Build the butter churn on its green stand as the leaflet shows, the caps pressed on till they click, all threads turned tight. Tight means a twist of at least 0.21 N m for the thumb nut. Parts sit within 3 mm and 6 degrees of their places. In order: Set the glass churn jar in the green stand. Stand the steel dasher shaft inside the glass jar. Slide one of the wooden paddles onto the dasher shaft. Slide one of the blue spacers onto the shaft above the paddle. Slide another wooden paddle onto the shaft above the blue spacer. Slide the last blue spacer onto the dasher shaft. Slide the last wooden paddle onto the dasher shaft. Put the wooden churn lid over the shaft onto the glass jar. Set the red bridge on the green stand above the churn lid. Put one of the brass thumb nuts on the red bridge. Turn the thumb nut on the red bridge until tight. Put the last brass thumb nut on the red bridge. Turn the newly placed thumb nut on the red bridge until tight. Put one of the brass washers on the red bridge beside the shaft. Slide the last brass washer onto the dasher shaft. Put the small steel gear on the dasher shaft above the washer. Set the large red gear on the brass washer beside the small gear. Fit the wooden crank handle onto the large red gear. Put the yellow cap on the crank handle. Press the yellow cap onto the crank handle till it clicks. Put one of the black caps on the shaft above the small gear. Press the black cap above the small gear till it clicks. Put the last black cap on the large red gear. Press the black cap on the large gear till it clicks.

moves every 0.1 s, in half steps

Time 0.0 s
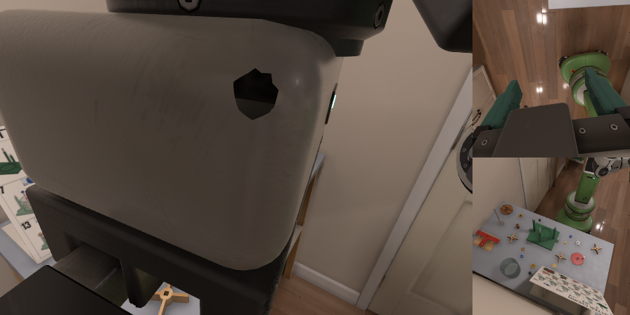C527 R500531268500600500541500591094e569491226

hold
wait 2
Re500496498
Re501492496
R500502500e499488494
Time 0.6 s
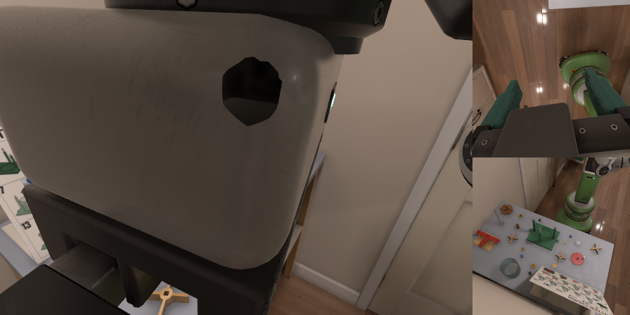C527 R500531268500600500541500591094e569490225

Re499488494
Re501486494
Re501486494
Re499484494
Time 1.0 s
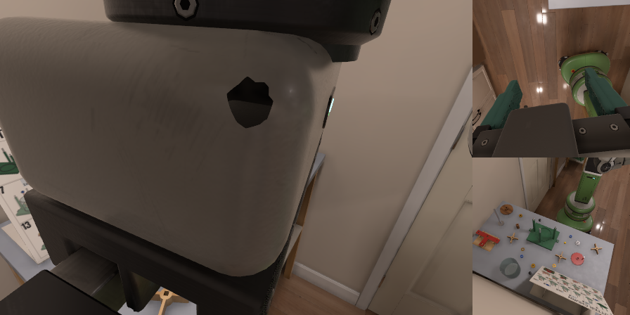C527 R500531268500600500541500591094e569487224

Re499482494
Re499482494
Re499482494
Re499482494
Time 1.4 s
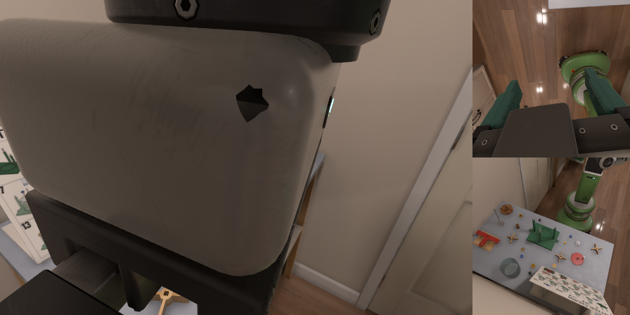C527 R500531268500600500541500591094e569483223

Re499482494
Re499482494
Re499480494
Re499480496
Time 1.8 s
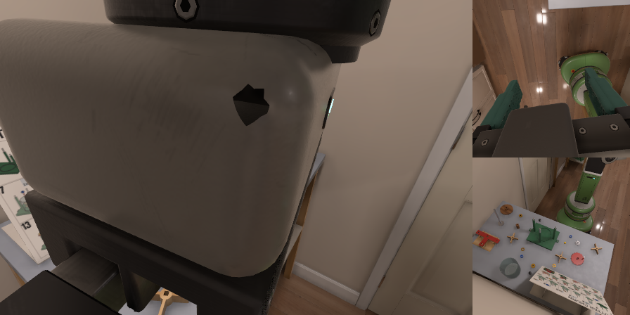C527 R500531268500600500541500591094e568479222

Re499482496
R502498500e499482496
Re499480496
hold
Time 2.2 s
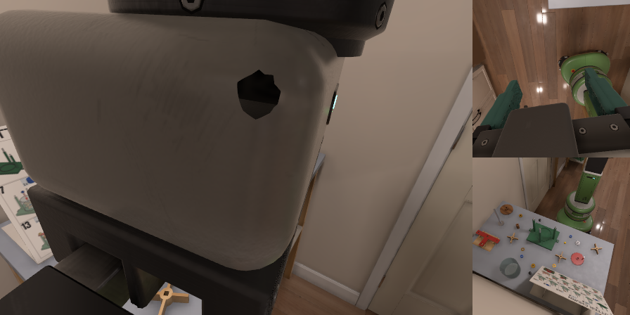C527 R501531268500600500541500591094e568475221

Re500490498
hold
R500496500e500490500
Re500494500
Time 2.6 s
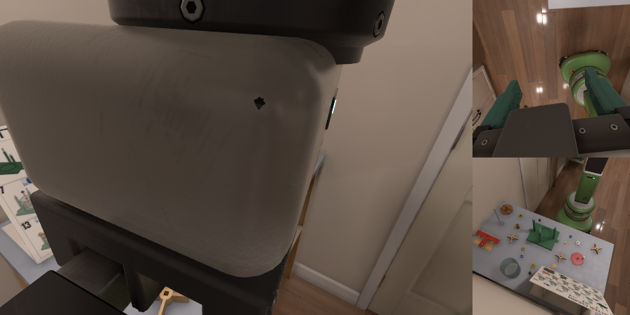C527 R501531268500600500541500591094e568473220

hold
R500498500
hold
hold
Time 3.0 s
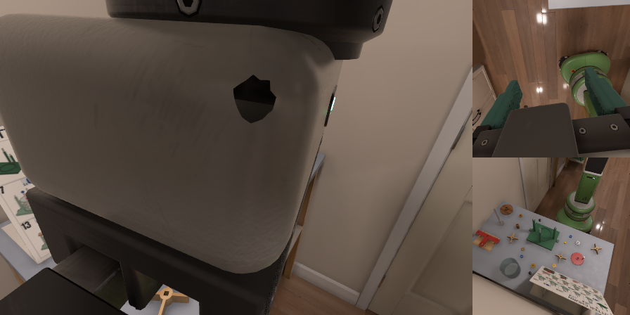C527 R500531268500600500541500591094e568472221

hold
B501498499
B504490497
B508479494
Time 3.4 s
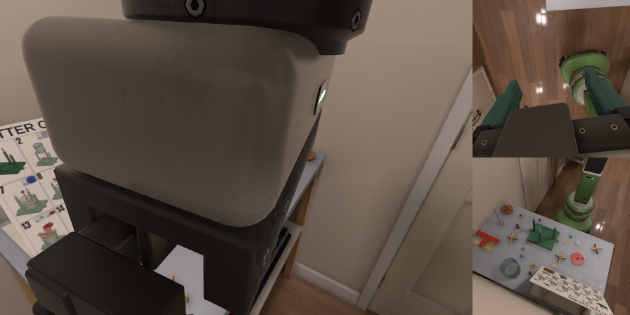C527 R501531272500600500541500591094e568472223

B512469491
B515460489
B518453486
B521447484
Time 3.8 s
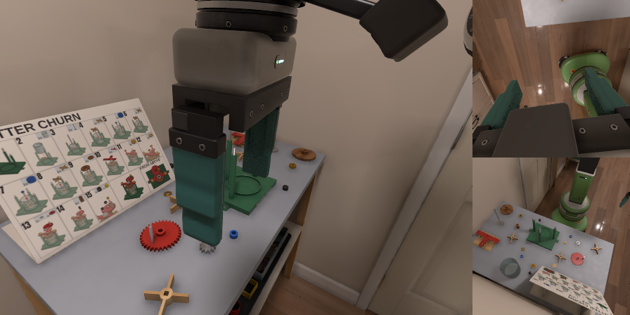C527 R502531299500600500545500589094e567472244

B522442483
B523440483
B523440482
B522441482
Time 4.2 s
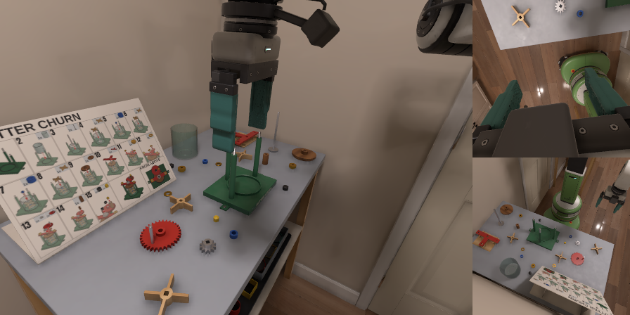C527 R505531336500600500550500587094e567472277

B521445484
B519451486
B516459488
B513468490
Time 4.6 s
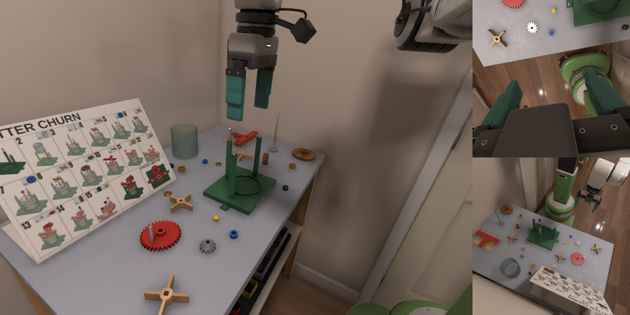C527 R509531364500600500553500585094e569472305

B509477493
B505487496
hold
hold
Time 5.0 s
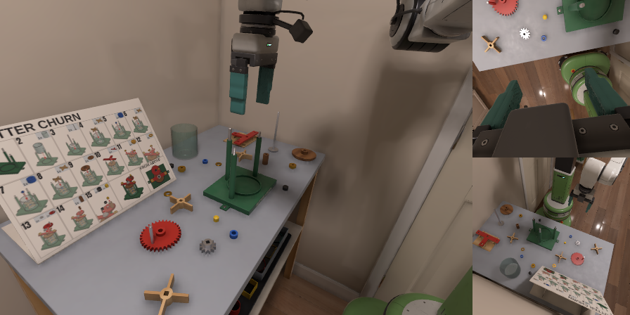C527 R510531371500600500554500584094e570472313

hold
hold
hold
hold
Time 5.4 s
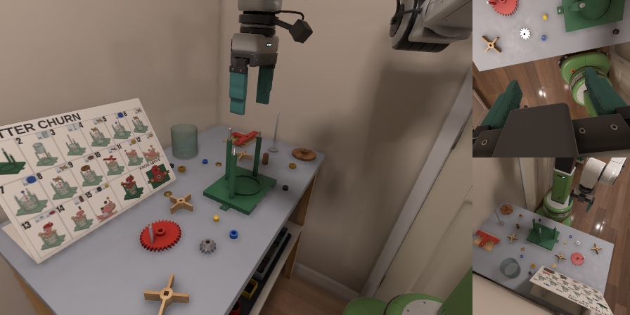C527 R510531371500600500554500584094e570472313

Re498510500
Re494534499
Re495554495
Re492558498
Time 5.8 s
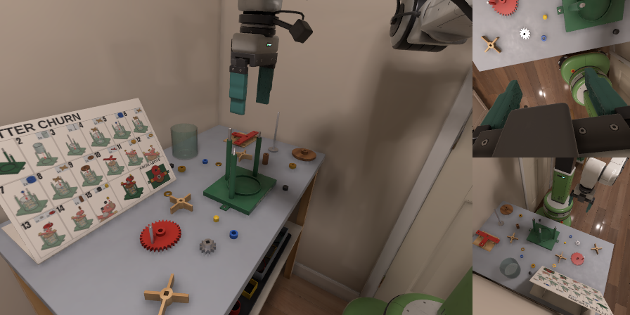C527 R510531371500600500554500584094e569479313

Re494548499
hold
hold
hold
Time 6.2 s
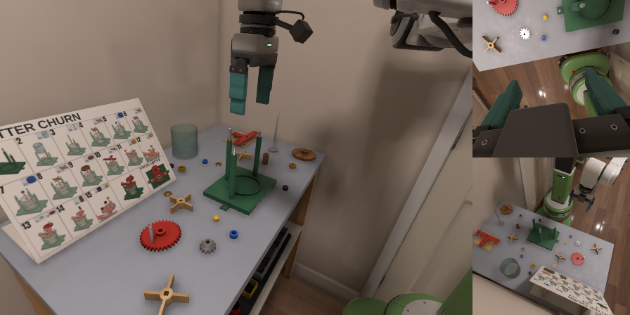C527 R510531371500600500554500584094e568485313

hold
R500516500
R500536502500500500460
R491558515500498500460
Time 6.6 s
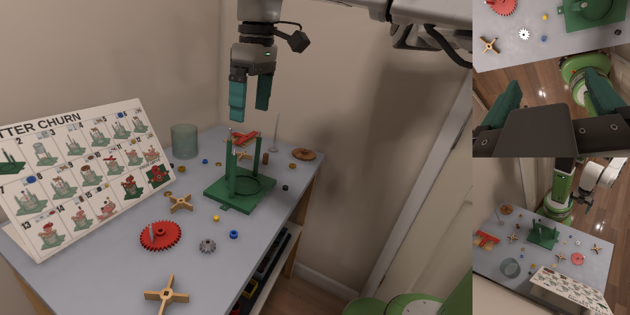C527 R510536371500600500554500584094e568487313

R482568531500498500460
R467558555498496500500
R456542573498494500460
R447532584500494500460e415512553
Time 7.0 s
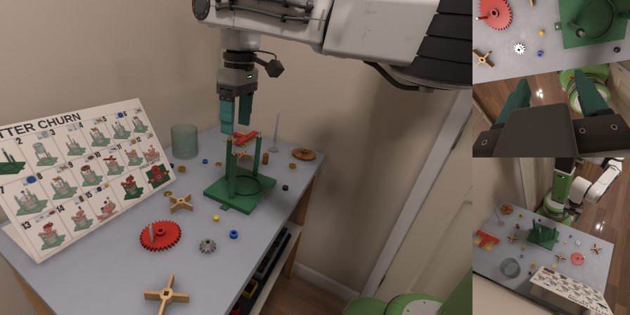C527 R503547381500600500551500586066e557494319

R447530586502492500464
R449530584500492502500
R449530586500494502500
R449530586500494502500
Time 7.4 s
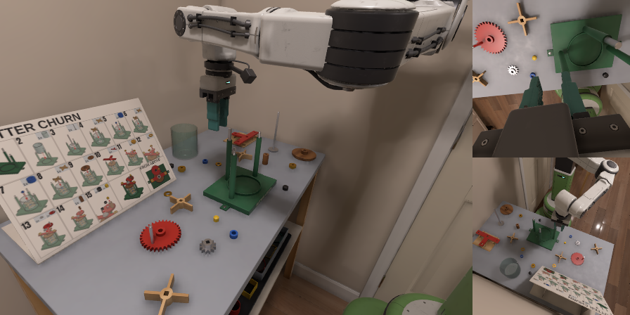C527 R491554402500600500546500589030e540498333

R447530584500492500500e437512574
R447530584500492500500e443510575
R449530584502494502500e446512581
R449532586502494502500e452516582
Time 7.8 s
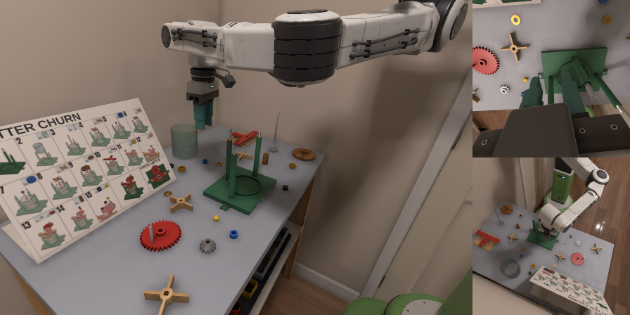C527 R479561420500600500542500591030e526501349

R449530584500492502500e455512587
R447530584500492502500e460512590
R447530584502494500500e466512593
R447530584502494500500
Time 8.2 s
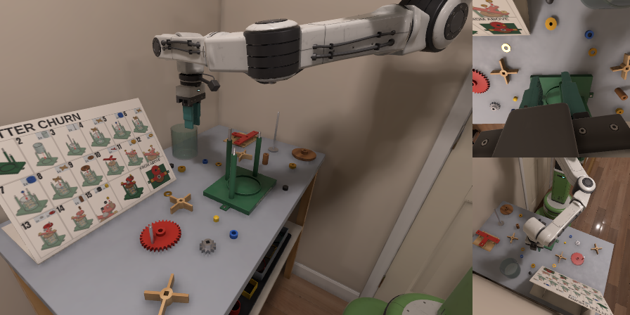C527 R468568438501600500537500593030e517503369

R447530586500494502500
R447530586500492502500
R449528584502492502500
R450528578502494502500
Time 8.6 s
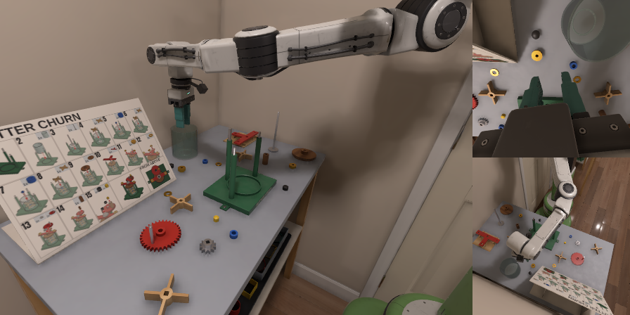C527 R457575456501600500531500595030e513506393

R454526573500496502500
R465518556500496502500
R477510536
R485504515502498502500
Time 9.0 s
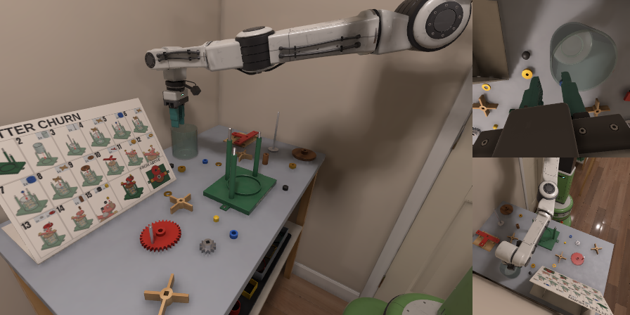C527 R450579466500600500529500596030e514506416

hold
hold
hold
R500514498
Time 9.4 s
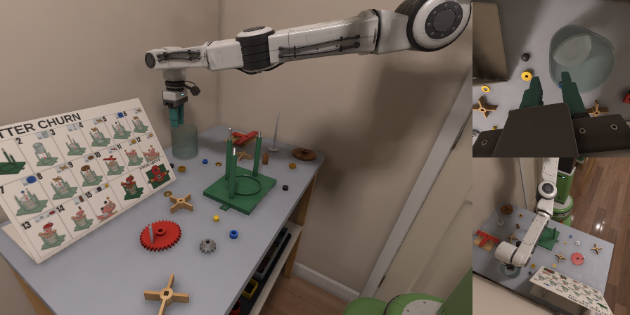C527 R450579467500600500529500596030e515506417

R502528498
R502542498
R502548498
R502544500
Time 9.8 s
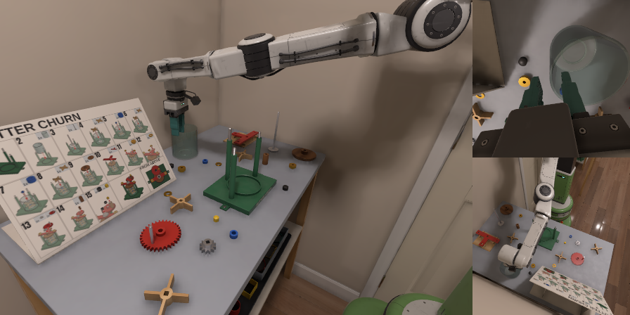C527 R450588466500600500529500596030e516510420

R500532500
R500518500
hold
hold
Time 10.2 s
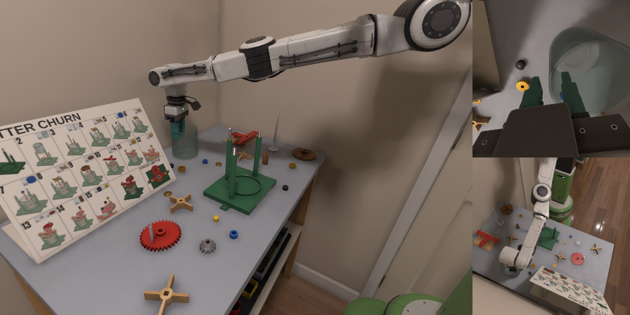C527 R450591466500600500529500596030e518511423

R500498498500500500470
hold
R500498500
hold
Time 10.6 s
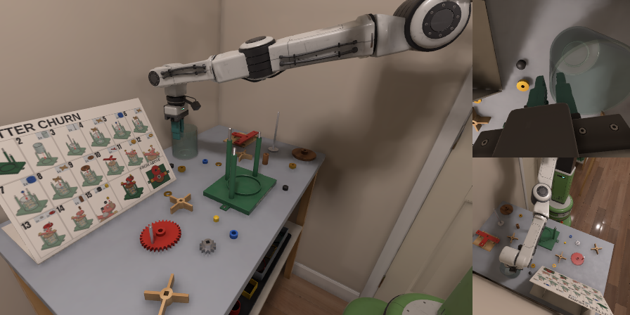C527 R450591466500600500529500596017e518511423

hold
hold
hold
hold
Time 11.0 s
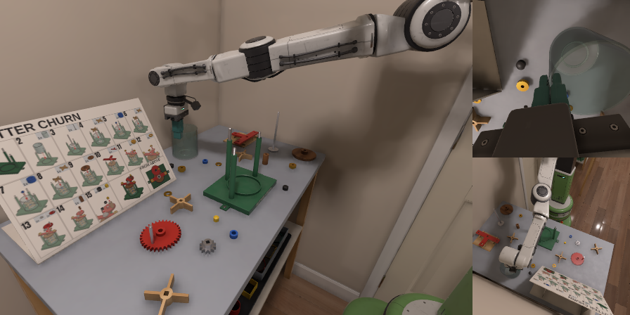C527 R450591466500600500529500596006e518511423

R503482496
R505464493
R515446485502498500500e479482421
R529436475502496500500e476478402
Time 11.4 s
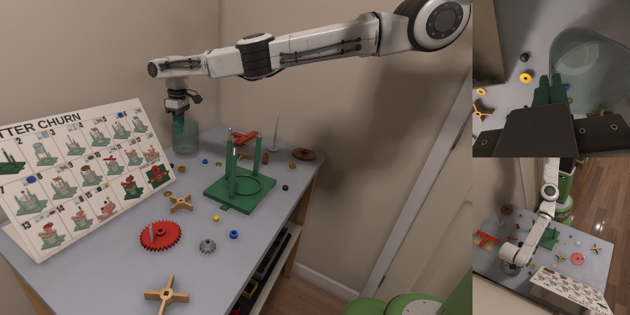C527 R453584464499600499528501596006e515509414

R542432459500494498500e485478389
R552428451500494498500e491476388
R557428446502494498500e496474391
R557428446502494498500
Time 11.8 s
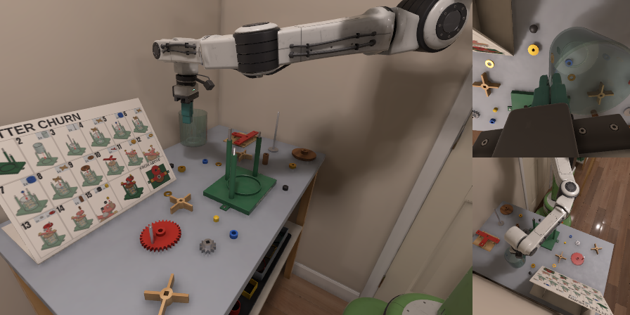C527 R464569454499600499524501597006e513504390

R557428448502494498500
R557428448500494498500
R557428446500492498500
R557428448502492498500e519472424
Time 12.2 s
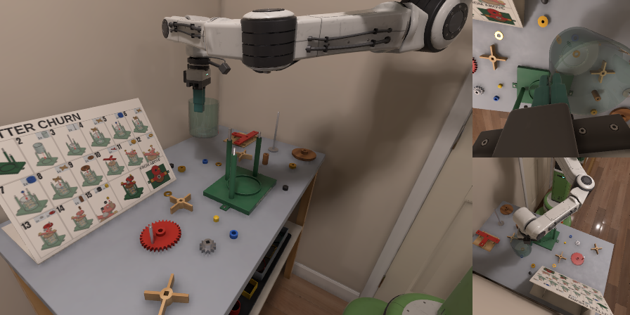C527 R474556444500600499520501598006e516499373

R556426450502494498500e521480431
R552424451500494500500e521492443
R552428453500494500500e522504449
R552436453502494498500
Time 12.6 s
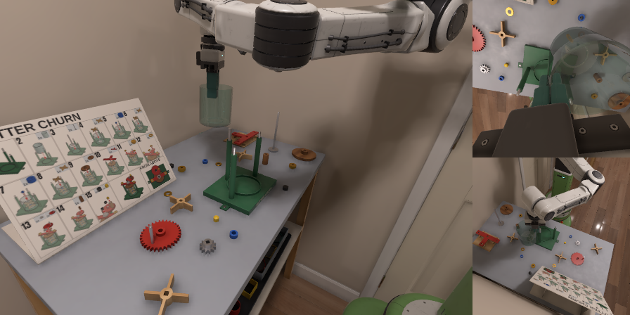C527 R487540432499600499515501599006e520497360

R542450459502496498500e520502461
R530466471502496498500e515508474
R517482487
hold
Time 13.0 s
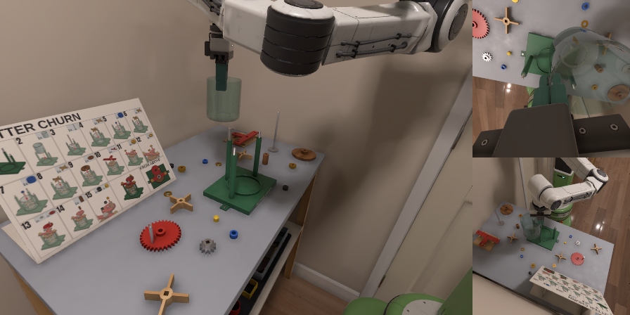C527 R493534426500600500513500599006e524498353

R502496500
hold
hold
hold
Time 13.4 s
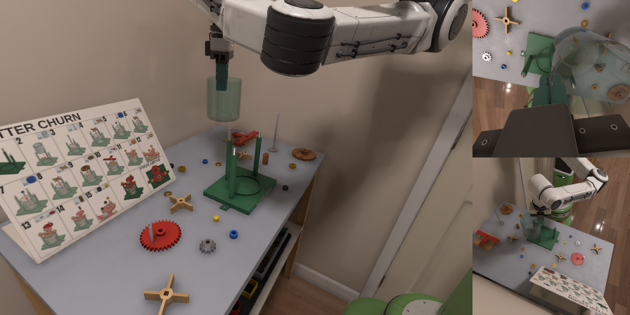C527 R493534426500600500513500599006e524498353

hold
hold
hold
R514496489502498500500
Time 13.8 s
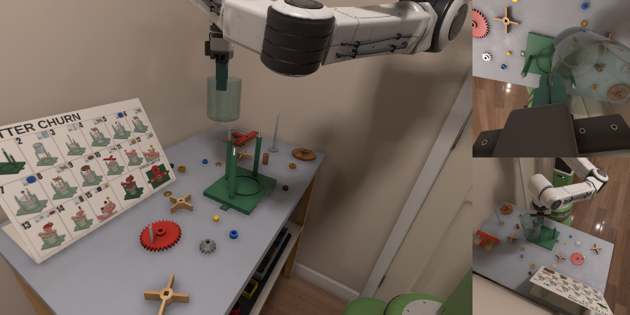C527 R493534426500600500513500599006e524498353

R529496475
R545496458502496500500e529492453
R557498446500494500500e540492440
R563498439500492500500e549504434
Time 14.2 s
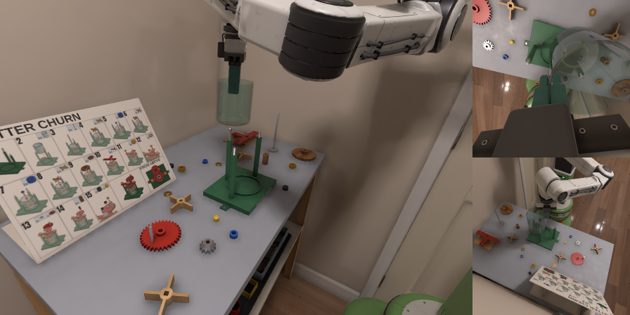C527 R501534418499600500510500600006e530497344

R565502439502492498500e555504435
R562512441502492498500e559498436
R557526446500492498500e561486436
R539552465e547482454
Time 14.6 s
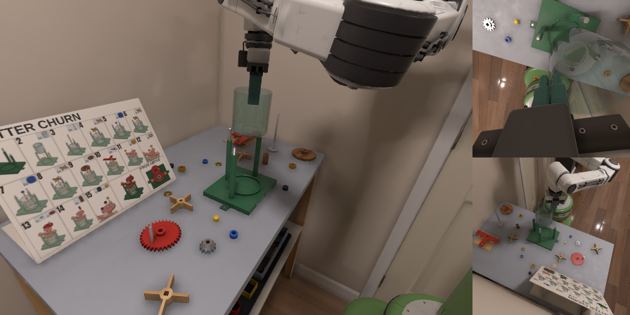C527 R516539405500600500503500600006e542497330

R518572483e529496475
R505584493502500500500e518520491
R502586498
R502584500
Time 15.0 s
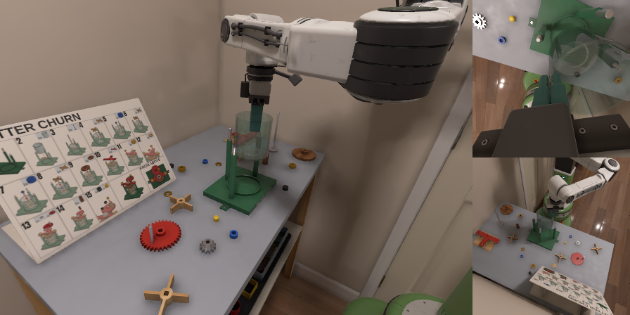C527 R517555404500600500503500600006e547501327

R500584500
R500584500
R500578502e511542506
R500560500e507526505
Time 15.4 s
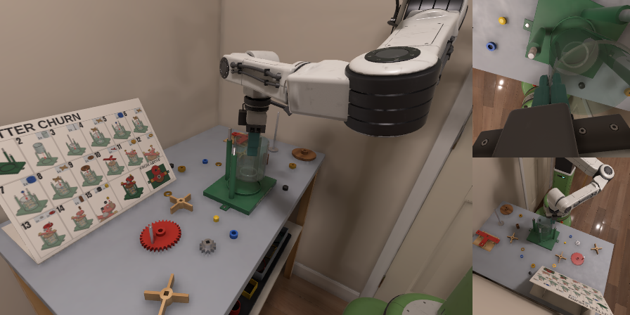C527 R517575404500600500503500600006e550511328

R502540500
R502520500
hold
hold
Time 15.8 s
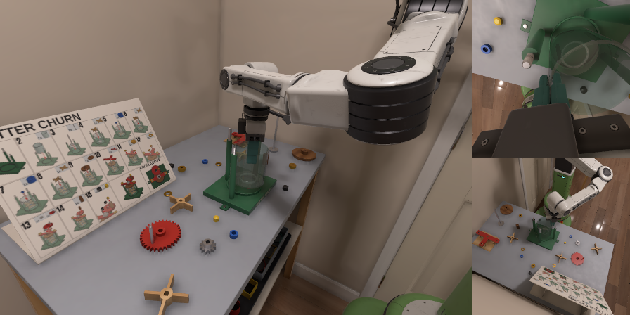C527 R517580404500600500503500600006e550514328

hold
R500496500
hold
R498500502
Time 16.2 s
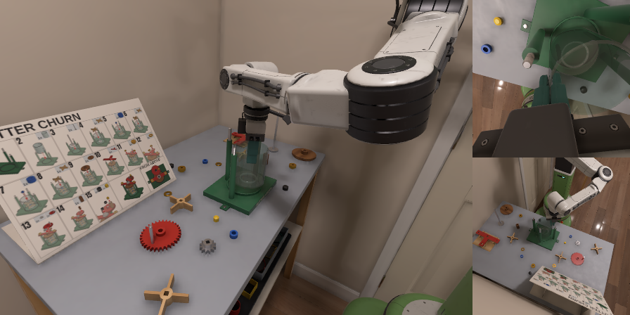C527 R517580404500600500503500600006e550514328

R495504503
R493506505
R493506505
R495506505
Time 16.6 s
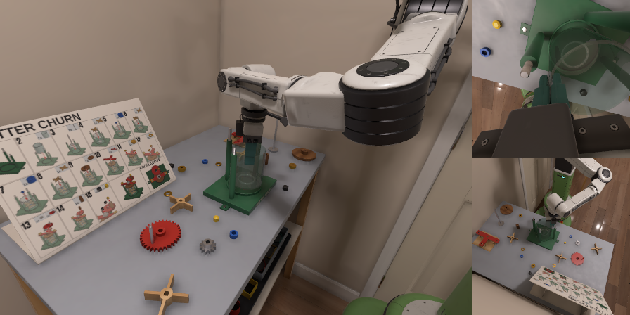C527 R515582404500600500503500600006e550515329

R495506505
R495506505
R495506503
R495508503
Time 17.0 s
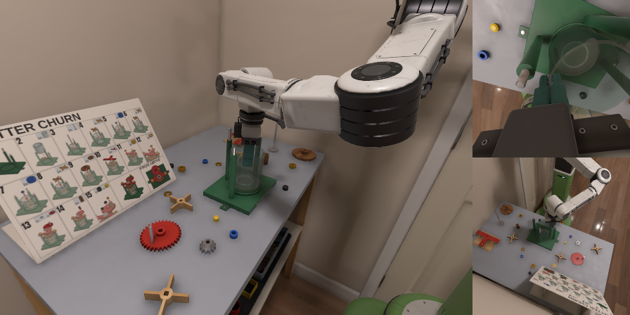C527 R514584405500600500503500600006e549516330

R498508502
R500508500
R502508500
R502510500500500500520
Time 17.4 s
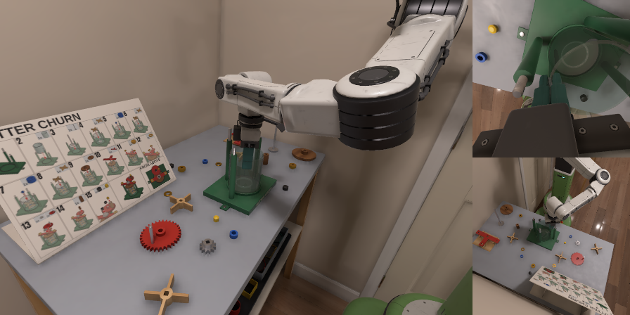C527 R514586405500600500503500600006e549517331

R502506500
R500500500
hold
hold
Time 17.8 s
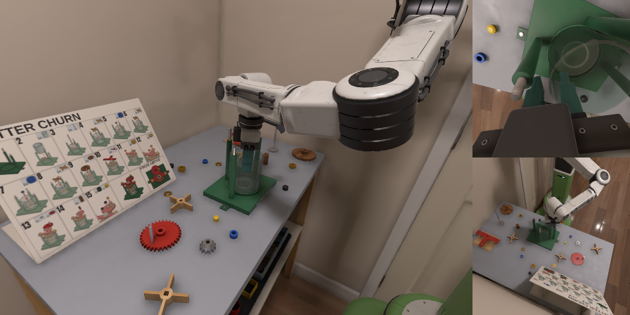C527 R514587405500600500503500600026e549518331

hold
hold
hold
hold
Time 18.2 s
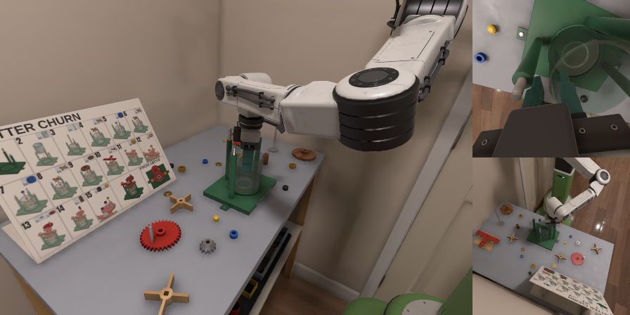C527 R514587405500600500503500600026e549518331

R502480500
R504458503498500500503
R509434518498502500500
R515420539500504500500
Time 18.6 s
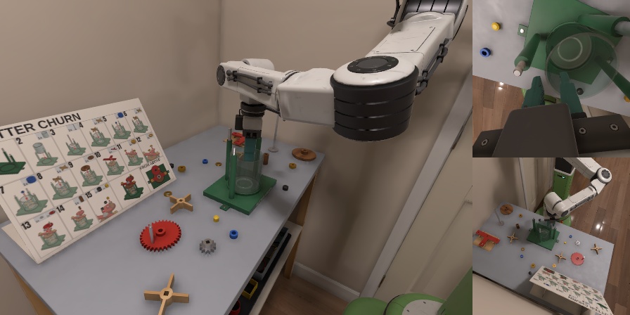C527 R515579407500600499504501600026e547514331

R525424562500506500500e449468533
R532438579500508500500e437474553
R537456593500510500500e432486570
R540472599500512500500
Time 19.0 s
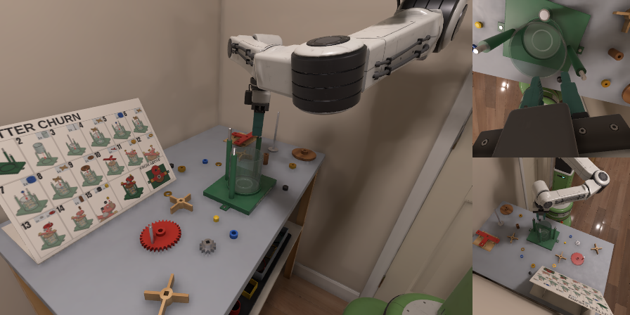C527 R522564425499600500510501599029e534509341

R542486602500512500500
R543496604500512500500
R543498604500510500500e449510608
R541498604500510500500e455504609
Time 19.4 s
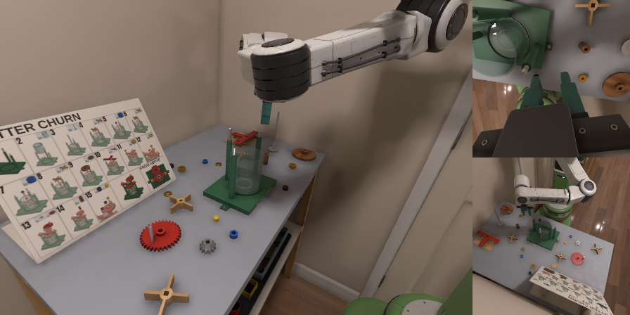C527 R531563448499600499519501598029e521511364

R541498604502512500500e464504613
R543500604502512500500e474508617
R543498604500510500500e481506621
R541498604500510498500e488500616
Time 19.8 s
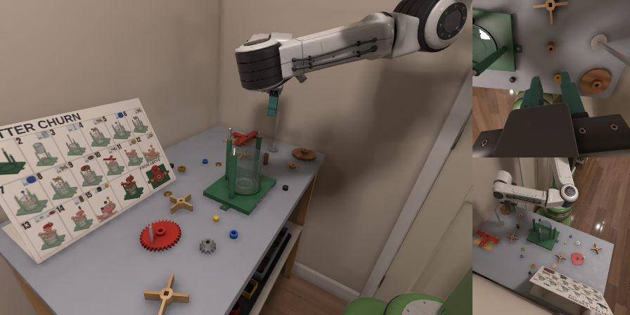C527 R540563470500600499527501596029e515512389

R541498604502512498500e496494615
R542498602502512500500
R542498600500512500500
R538498591500510500500
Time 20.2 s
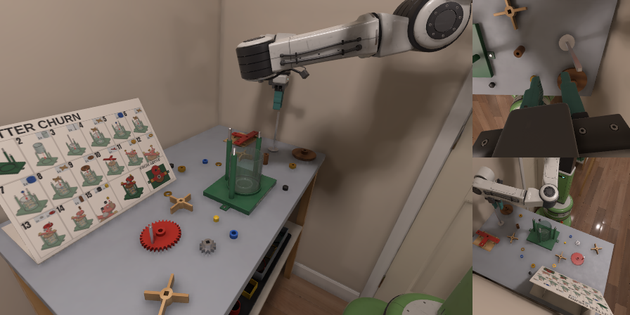C527 R549563492500600499535501594029e515511414

R529498571502508500500
R520500547
R510500522502502500500
R503498507
